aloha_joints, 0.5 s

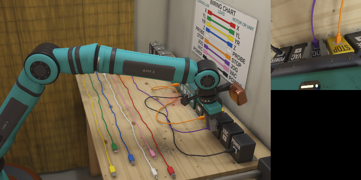R joints 13 29 68 4 72 -20, 965 -195 889, 20 2 -98, -11 99 0, 23. Camera 517 -1138 1587, 15 87 -48, 99 -17 0
[0.229, 0.509, 1.185, 0.073, 1.254, -0.351, 0.21]

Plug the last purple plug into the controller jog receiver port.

[0.212, 0.471, 1.169, 0.084, 1.318, -0.420, 0.21]
